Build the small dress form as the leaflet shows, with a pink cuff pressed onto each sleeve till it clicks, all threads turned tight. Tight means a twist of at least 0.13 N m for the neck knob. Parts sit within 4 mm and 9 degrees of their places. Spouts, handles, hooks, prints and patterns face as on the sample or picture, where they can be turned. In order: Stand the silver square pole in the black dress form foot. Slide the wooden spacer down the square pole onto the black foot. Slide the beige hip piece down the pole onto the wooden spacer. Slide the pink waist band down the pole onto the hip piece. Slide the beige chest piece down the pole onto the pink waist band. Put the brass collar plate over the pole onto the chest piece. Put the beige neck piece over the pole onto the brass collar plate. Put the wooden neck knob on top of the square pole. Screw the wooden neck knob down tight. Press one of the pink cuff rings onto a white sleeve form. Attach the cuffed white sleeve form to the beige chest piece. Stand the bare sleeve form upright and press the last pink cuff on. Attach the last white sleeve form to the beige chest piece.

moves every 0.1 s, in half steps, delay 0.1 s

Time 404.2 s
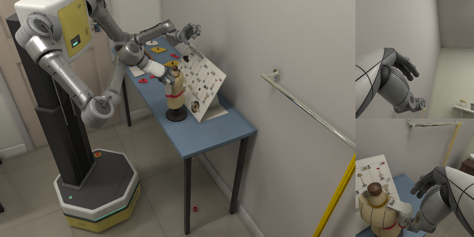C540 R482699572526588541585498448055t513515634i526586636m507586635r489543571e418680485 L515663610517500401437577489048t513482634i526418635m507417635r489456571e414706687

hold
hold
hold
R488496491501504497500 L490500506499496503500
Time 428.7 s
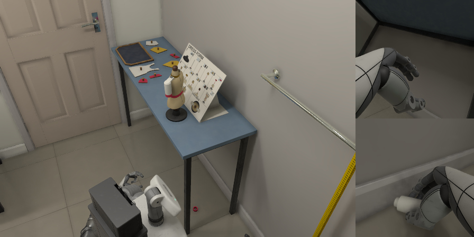C540 R620956478524587544590498456028t515528633i526572636m506573635r489545561e576888384 L434896574599516501492557418048t513482634i526418635m507417635r489456571e374888470

R455426529t502526492e505498513
R444424535t502526491e502502522
R441424538t501526491e500506531
R439422539t501526491e497508539
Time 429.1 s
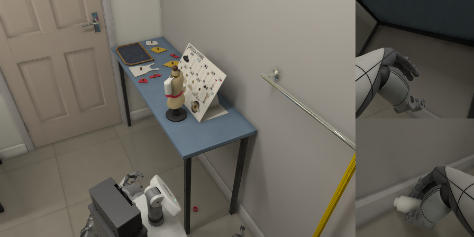C540 R611941483523587544590498456028t515528634i526572636m506572635r489547560e577887386 L434896574599516501492557418048t513482634i526418635m507417635r489456571e374888470

R438424537t501526492e496508544
R438424537t501526492e495506550
R439424539t501526492e494506557
R443430537t501526492e493506558
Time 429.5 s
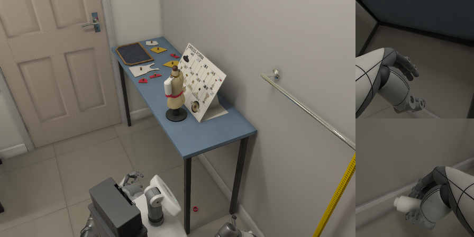C540 R598925490524587544590498456028t515528633i526572636m506572635r489547560e576889394 L434896574599516501492557418048t513482634i526418635m507417635r489456571e374888470

R449438532t501526492e493504555
R464456521t501526492e493502544
R479472515t501527492e496502528
R488486507t501527492e498500515
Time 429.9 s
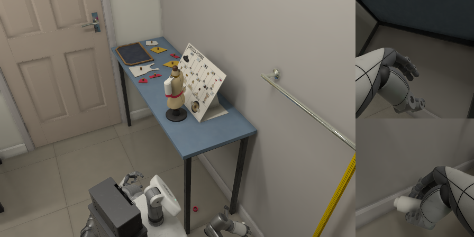C540 R588911497524587544590498456028t515527634i526572636m506572635r489547560e575890406 L434896574599516501492557418048t513482634i526418635m507417635r489456571e374888470

Rt501527492
Rt501527491
R502500499t501527491
Rt501527491 L502498499t500501500i500498501m500498500
Rt500527491 L509502499502502503500t499505500i500494501m500495500
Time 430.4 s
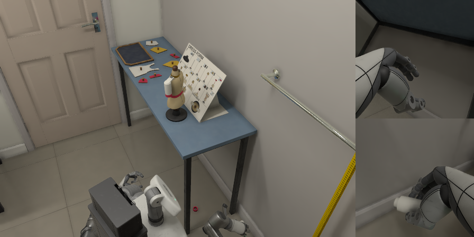C540 R587911498523587544590498456028t515528634i526572636m506572635r489547560e575889406 L434896574599516501492557418048t513482634i526418635m507417635r489456571e374888470

Rt500527491 L522510498502504508500i500495500
Rt500526491 L544520499505510516500
Rt500526491 L563530500509514523500
Rt500526492 L577538501510516529500
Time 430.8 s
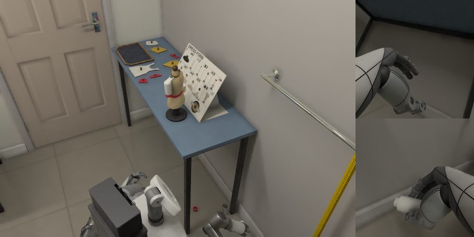C540 R587911498523587544590498456028t515528634i526572636m506572635r489547560e575889406 L443901574596526495480558421058t513486634i526412635m507412635r489456571e374889474

Rt500526492 L582540500511516531500
Rt500526492 L582540498509518532500e482488560
Rt500526492 L581538499511518533500e480482568
Rt500526492m500488496 L576536499511518533500e480480572
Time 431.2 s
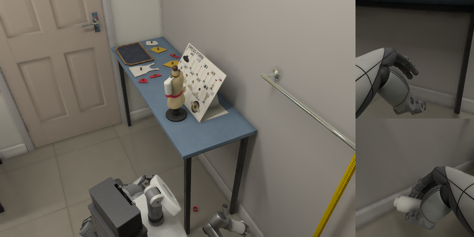C540 R587911498523587544590498456028t515527634i526572636m506572635r489547560e575889406 L458910574589545487461557428058t513486634i526412635m507412635r489456571e372888483

Rt500527492 L574534500512518532500e484480579
Rt500527492 L572534499511516531500
Rt500527491 L572532499512516532500
Rt500526491 L569532499511518533500
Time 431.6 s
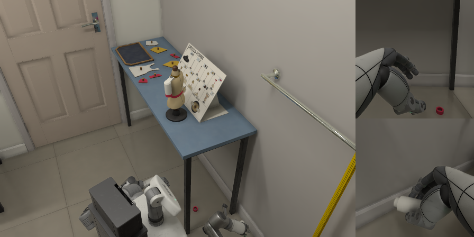C540 R587911498523587544590498456028t515528634i526572636m507572635r489547560e575890406 L473919573574565480440550438058t513486634i526412635m507412635r489456571e369884499

Rt500526491 L567530500511518533500
Rt500526492 L569532499511518531500
Rt500526492 L572532499511518531500
Rt499526492 L573536498512516532500
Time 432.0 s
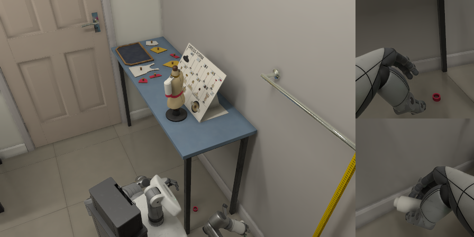C540 R587911498523587544590498456028t515528634i526572636m507572635r489547560e575890406 L487927573554581476421538451058t513486634i526412635m507412635r489456571e372880519

Rt499526492 L579536500512516532500
Rt499526492 L583540499511518531500
Rt499526492 L588544499511518531500e604540545
Rt499526492 L591546497514518531500
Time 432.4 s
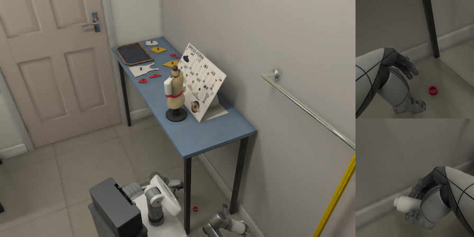C540 R587911498523587544590498456028t515527634i526572636m507572635r489547560e575890406 L503937574530592477409521465058t513486634i526412635m507412635r489456571e388886531

Rt499526491 L593548496513518530500
Rt499526491 L583552495511516526500
Rt499526492 L568554492509512523500
Rt499526492 L540544493505506513500
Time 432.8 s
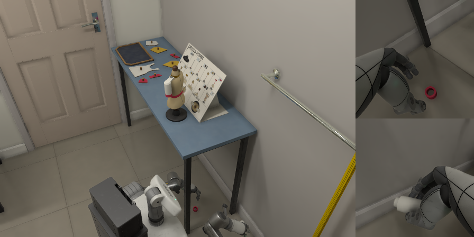C540 R587911498523587544590498456028t515528634i526572636m507572635r489547560e575890406 L521948573508598481403503477058t513486634i526412635m507412635r489456571e411893540

Rt499526492 L515532494
Rt499526492 L502516496
Rt499526492
Rt499526492 L498498501
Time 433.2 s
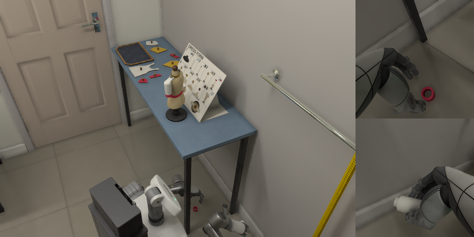C540 R587911498523587544590498456028t515527634i526572636m507572635r489547560e575890406 L524954572504598483402500479058t513486634i526412635m507412635r489456571e419895540

Rt499526492
Rt499526492
Rt499526492
Rt499526492
Rt499526492 L499498503
Rt499526492
Rt499526492
Rt499526492
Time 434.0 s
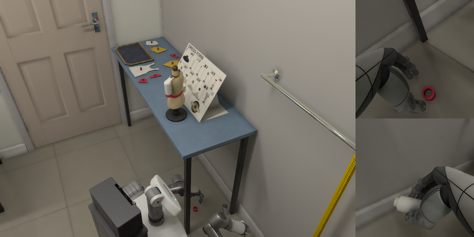C540 R587911498523587544590498456028t515527634i526572636m507572635r489547560e575890406 L524955573504598483402500479058t513486634i526412635m507412635r489456571e419895541

Rt499526492
Rt499526492 L502502499
Rt499526492 L502510496
Rt499526492 L503526493
Rt498526492 L504542491
Rt498526492 L503548489t501495500i500504500m500503500
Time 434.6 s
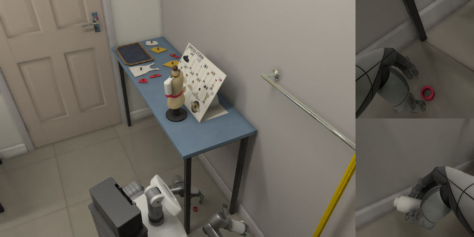C540 R587911498523587544590498456028t515527634i526572636m507572635r489547560e575890406 L524957572504598483402500479058t513486634i526412635m507412635r489456571e420895540

Rt498526492 L503542489t501494500i500505500m500505500
Rt498526492 L500534493t501494500i500505500m500505500
Rt498526492 L501524495t500500499i500501500m500501500
Rt498526492 L501514497t500495499i500503500m500502499
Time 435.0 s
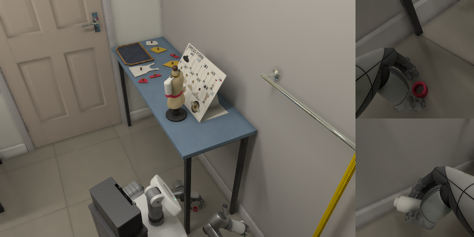C540 R587911498523587544590498456028t515527634i526571636m507572635r489547560e575890406 L525967570504598483402500479048t513481634i526417635m507416635r489456571e422898537

Rt498526492 Lt500499500i500501500m500501500
Rt498526492 Lt500497500i500502500m500502500
Rt498526492 Lt500492499i499505499m500506499r500500497
Rt498526492 Lt501485497i499508499m500509498
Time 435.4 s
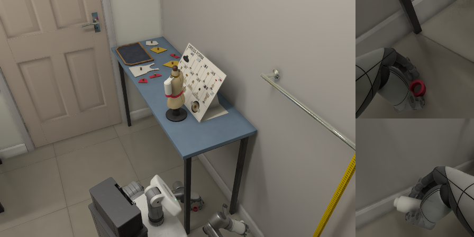C540 R587911498523587544590498456028t515527634i526571636m507572635r489547560e575890406 L525969570504598483402500479045t514479634i526418635m507417635r489456571e423898536

Rt498526492 Lt501482496i499509498m499510498r500500497
Rt498526492 Lt501486497i500508499m499508499r500500497
Rt498526492 Lt500488498i500509499m500508499r500500497
Rt498526492 Lt500487497i499509499m500508498r500499497
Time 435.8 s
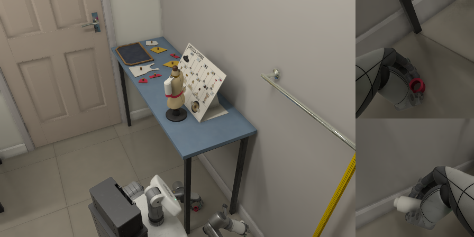C540 R587911498523587544590498456028t515527634i526571636m507572635r489547560e575890406 L525969570504598483402500479028t515469632i525424634m506424634r489456567e423898536

Rt498526492 Lt501485496i499510498m500509498r500499497
Rt498526492 Lt501483496r500499497
Rt498526492 Lt501483495r500499497
Rt498526492 L500496500t501483495
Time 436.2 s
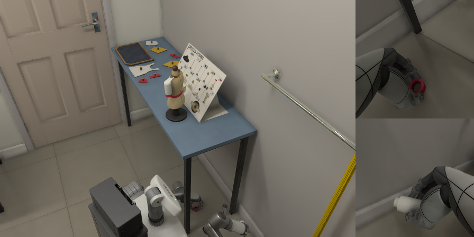C540 R587911498523587544590498456028t515527634i526571636m507572635r489547560e575890406 L525969570504598483402500479028t515470633i526426635m507426635r489455563e423898536

Rt498526492 L500488500t501483495r500499498
Rt498526492 L500474500t501483495r500499499
Rt498526492 L498454501t501483495
Rt498526492 L493440504500498500500t501483495
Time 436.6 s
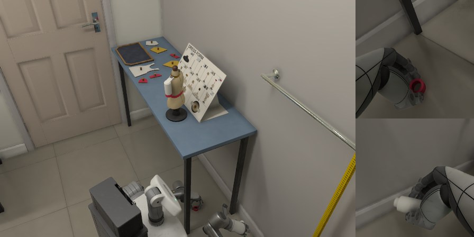C540 R587911498523587544590498456028t515527634i526571636m507572635r489547560e575890406 L525965570504598483402500479028t515470633i526426635m507426635r489454560e421897537

Rt498526492 L471438515498490497500t501483495
Rt498526492 L444444527496480493500t501483495
Rt498526492 L422452537493474492500t501483495
Rt498526492 L409458543492470491500t501483495e420488471
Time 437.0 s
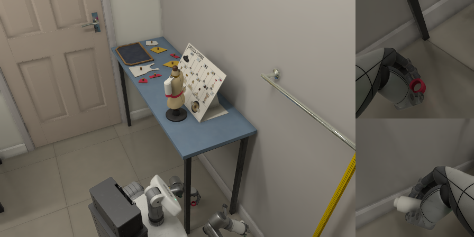C540 R587911498523587544590498456028t515527634i526571636m507572635r489547560e575890406 L519954573508598482404502471028t515470633i526426635m507426635r489454560e413895537

Rt497526492 L404460546491466489500t501483495
Rt497526492 L400462548494466490500t501483495
Rt497526492 L402462547495468491500t501483495
Rt497526492 L401462545497468490500t501483495
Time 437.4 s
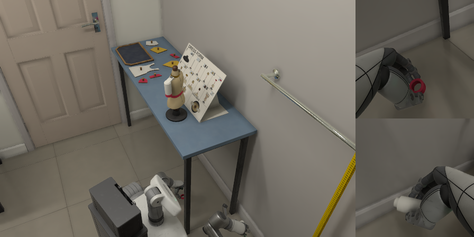C540 R587911498523587544590498456028t515527634i526571636m507572635r489547560e575889406 L500946582519596480414507450028t515470633i526426635m507426635r489454560e396892530

Rt497526492 L401460545497468490500t501483495
Rt497526492 L403460544499468491500t501483495
Rt497526492 L403462544499468491500t501483495m500509497
Rt497526492 L403460544501470490500t501483495
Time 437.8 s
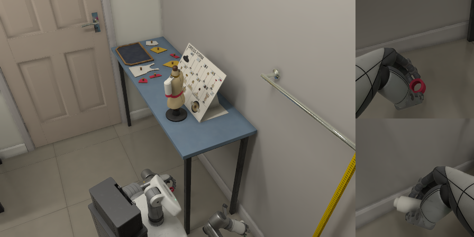C540 R587911498523587544590498456028t515527634i526571636m507572635r489547560e575889406 L477936592532594485431512429028t515470633i526426635m507426635r489454560e379886520

Rt497526492 L403460544502470492500t501483495
Rt497526492 L405460543503470493500t501483495e465488458
Rt497526492 L406462542505470492500t501483495
Rt497526492 L406462542505472492500t501483495
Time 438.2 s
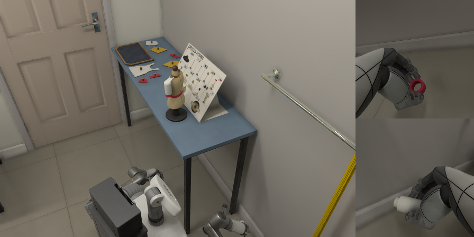C540 R587911498523587544590498456028t515527634i526571636m507572635r489547560e575889406 L459929601539592493446516417028t515470633i526426635m507426635r489454560e372883514

Rt497526492 L405462543508474493500t501483495
Rt497526492 L405460543509474495500t501483495
Rt497526492 L405460540509474495500t501483495
Rt497526492 L408460541510476494500t501483495
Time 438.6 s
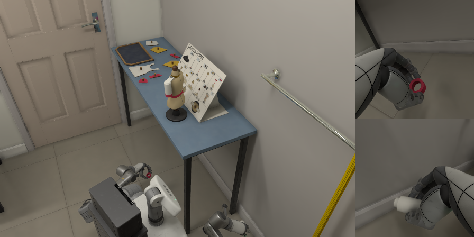C540 R587911498523587544590498456028t515527634i526571636m507572635r489547560e575889406 L439921610544590505465523409028t515470633i526426635m507426635r489454560e366880507

Rt497526492 L411464539510476494500t501483495
Rt497526492i499486496 L421466535510480497500t501483495
Rt497526492 L441476526508484498500t501483495
Rt497526492m499487495 L465484516505490497500t501483495
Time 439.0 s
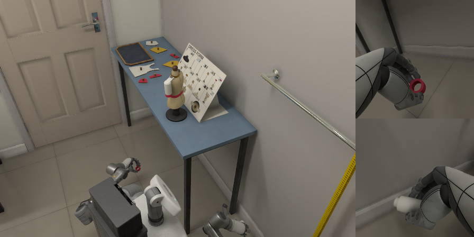C540 R587911498523587544590498456028t515527634i526571636m507572635r489547560e575889406 L420914618546587518481530406028t515470633i526426635m507426635r489454560e363877503

Rt497526492i498487496 L485492506t501483495
Rt497526492 Lt501483495
Rt497526492 L499498498501500502500t501483495
Rt497526492 Lt501483495
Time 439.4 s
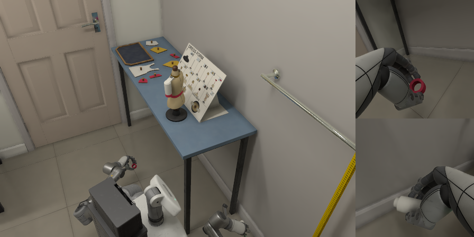C540 R587911498523587544590498456028t515527634i527571635m506572635r489547560e575889406 L415912621546586522486532406028t515470633i526426635m507426635r489454560e363877502

Rt497526492 Lt501483495
Rt497526492 L500496500t501483495
R500494500t497526492 L500494500t501483495
R500488500t497526492e499490503 L500488500t501483495e504496500
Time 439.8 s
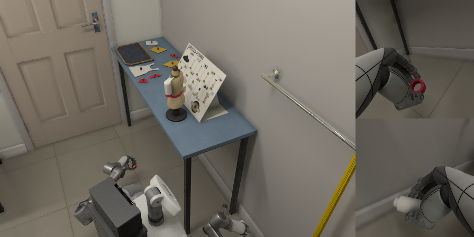C540 R587911498523587544590498456028t515527634i527571635m506572635r489547560e575889406 L415912621546586522485532406028t515470633i526426635m507426635r489454560e363877502

R499482498t497526492e498482501 L500480500t501483495i498510498e506488499
R499474498t497526492e498474501 L502472499t501483495e504478500
R499468498t497526492i497487496e500468500 L502466499t501483495e500470500
R500462500t497526492e501462502 L500460500t501483495e500462500
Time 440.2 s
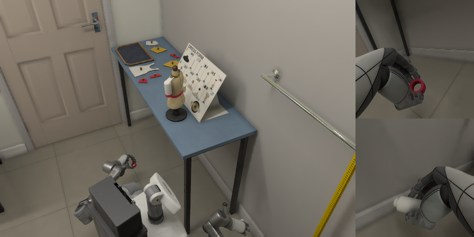C540 R587906498523587544590498456028t515527634i527571635m506572635r489547560e575886406 L415907621546586522485532406028t515470633i525426635m507426635r489454560e363874502

R502456499t497526492m500488495e499458503 L499454498t501483495e500458500
R502450499t497526492e499456503 L499448498t501483495e498454501
R499444498t497526492e500456504 L500444500t501483495e497454502
R499450498t497526492e500456504 L500448500t501483495e498456501
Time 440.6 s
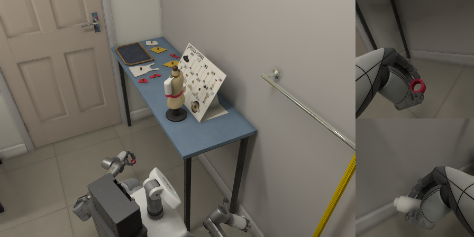C540 R587897498523587544590498456028t515527634i526571635m507572635r489547560e575878406 L415898621546586522485532406028t515470633i525426635m507426635r489454560e363866502

R500454500t497526492e499458503 L500454500t501483495e500458500
R500456500t497526492e499458503 L499458498t501483495e500458500
R500456500t497526492e501458502 L499456498t501483495e500458500
R501460497t497526492e500458500 L501458497t501483495e500460500
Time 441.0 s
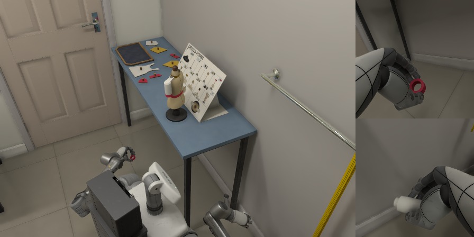C540 R587887498523587544590498456028t515527634i526571635m507572635r489547560e575869407 L415888621546586522485532406028t515470633i525426635m507426635r489454560e363856502

R501458497t497526492e500458500 L502456499t501483495e501460502
R499458498t497526492e498458501 L500458500t501483495e501460502
R500456500t497526492e499458503 L500456500t501483495e500458500
R500458500t497526492e499458503 L499456498t501483495e500458500
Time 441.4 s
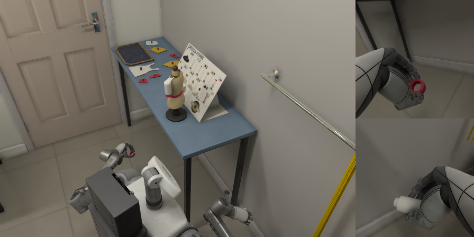C540 R587878498523587544590498456028t515527634i526571635m507572635r489547560e575860407 L415879621546586522485532406028t515470633i525426635m507426635r489454560e363848502

R500458500t497526492e500458500 L499456498t501483495e500460500
R499456498t497526492e499458503 L500454500t501483496e500458500
R501456497t497526492e501458502 L502456499t501483496e501458502
R501456497t497526492e501458502 L501456497t501483495i499509498e500458500
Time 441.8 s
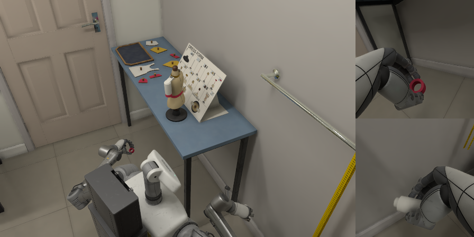C540 R587869498523587544590498456028t515527634i526571635m507572635r489547560e575851407 L415870621546586522485532406028t515470634i525426635m507426635r489454560e363839502

R500458500t497526492e499458503 L499456498t501482495e500460500
R499458498t497526492e499460503 L499456498t501482495e501460502
R499458498t497526492e498460501 L500458500t501482495e501460502
R501458497t497526492e498458501 L500458500t501482495e501458502
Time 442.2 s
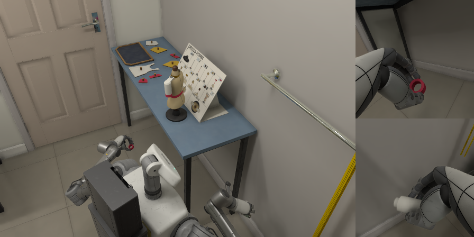C540 R587861498523587544590498456028t515527634i526571635m507572635r489547560e575842407 L415862621546586522485532406028t515470634i525426635m507426635r489454560e363830502

R500458500t497526492e498458501 L500458500t501482495e500458500
R500456500t497526492e499458503 L501454497t501483495e500458500
R499456498t497526492e501458502 L499454498t501482495e500458500
R501458497t497526492e501458502 L499458498t501482495e500460500
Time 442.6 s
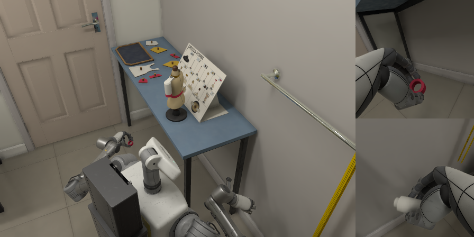C540 R587851498523587544590498456028t515527634i526571635m507572635r489547560e575831407 L415852621546586522485532406028t515470634i525426635m507426635r489454560e363819502

R501460497t497526492e500460500 L499460498t501482495e500462500
R499458498t497526492e499460503 L501456497t501482495e500460500
R499458498t497526492e499460503 L500456500t501482495e501460502
R500458500t497526492e499458503 L500458500t501482495e501460502
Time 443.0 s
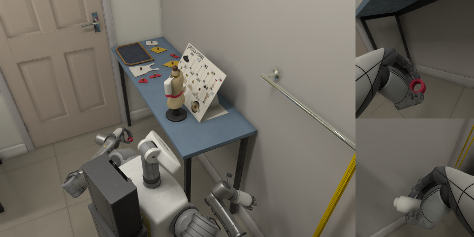C540 R587843498523587544590498456028t515527634i526571635m507572635r489547560e575825407 L415844621546586522485532406028t515470634i525426635m507426635r489454560e363813502

R500458500t497526492e499458503 L499458498t501482495e500460500
R499458498t497526492e498458501 L501456497t501482495e500458500
R501458497t497526492e500458500 L501454497t501482495e500458500
R501456497t497526492e501458502 L499454498t501482495e501458502
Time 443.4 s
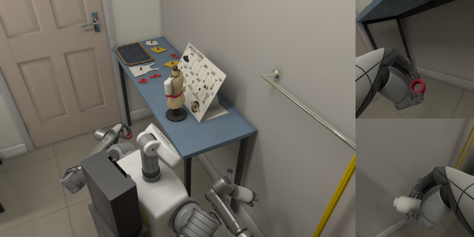C540 R587835498523587544590498456028t515527634i526571635m507572635r489547560e575816407 L415836621546586522485532406028t515470634i525426635m507426635r489454560e363804502

R501456497t497526492e501458502 L499456498t501482495e501460502
R499456498t497526492e499458503 L500458500t501482495e501460502
R499458498t497526492e499458503 L502456499t501482495e501458502
R499458498t497526492e499458503 L499456498t501482495e500458500
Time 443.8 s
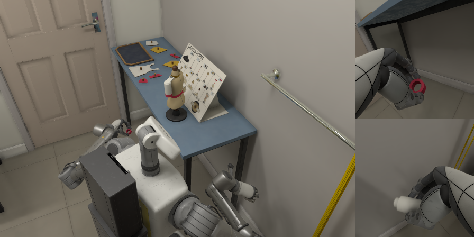C540 R587825498523587544590498456028t515527634i526571635m507572635r489547560e575805407 L415826621546586522485532406028t515470634i525426635m507426635r489454560e363793502

R501460497t497526492e498458501 L499458498t501482495e500460500
R501464497t497526492e497460499 L499464498t501482495e503462501
R499472498t497526492e497464499 L501472497t501482495e504466500
R499480498t497526492e498474501 L501478497t501482495e503476501
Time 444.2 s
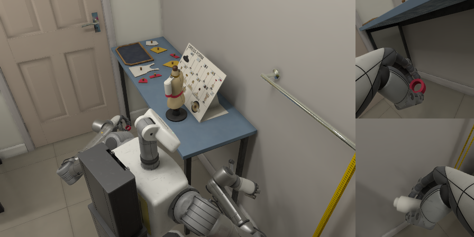C540 R587818498523587544590498456028t515527634i526571635m507572635r489547560e575799406 L415819621546586522485532406028t515470634i525426635m507426635r489454560e363786502

R499488498t496526492e501486502 L499486498t501482495e501488502
Rt496526492 L500492500t501482495e501496502
Rt496526492 Lt501482495e501500502
Rt496526492 Lt501482495
